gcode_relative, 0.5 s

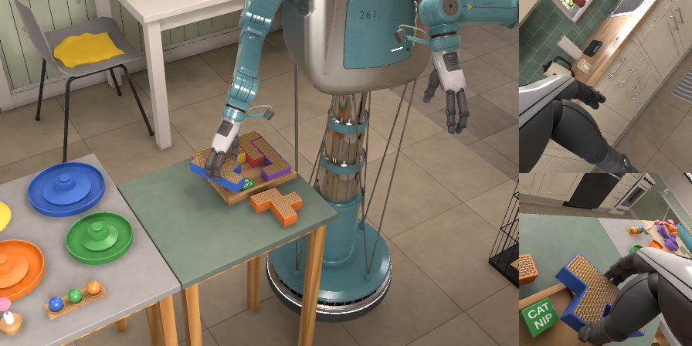R 148 -435 93, -2 -1 -100, 61 -79 0, 73, tips 15 4 124, 21 92 126, 4 93 125. L 472 -27 412, 0 0 -100, -100 0 0, 96, tips 15 12 123, 21 -106 124, 4 -106 125. Base. Camera 1440 -773 1237, -71 24 -66, 31 95 1

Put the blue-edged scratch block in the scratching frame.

T1 G91 G1 X-28.9 Y22.3 Z-10.9 A0.0 B0.1 C-20.4 S57.9
